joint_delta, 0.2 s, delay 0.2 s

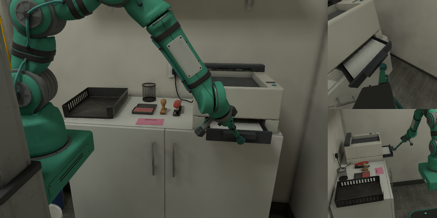R joints 80 18 41 86 84 33 -127, 317 -626 833, 56 -43 -71, -68 -73 -9, 40. Torso joints 535. Camera -534 -460 1266, 93 14 -35, 14 -99 0

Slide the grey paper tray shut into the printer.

R432541482461514489546500
